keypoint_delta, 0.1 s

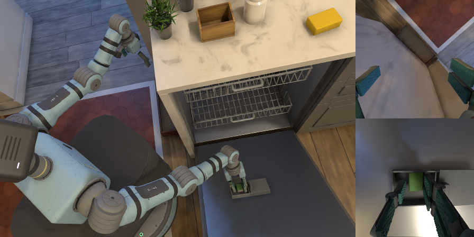R 69 1274 168, 17 88 -44, 98 -9 20, 34. L -348 982 705, 0 100 0, -79 0 61, 120. Camera 1640, -15 91 38, 99 17 0

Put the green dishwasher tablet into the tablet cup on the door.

R499491505501500500501500500 L500500500
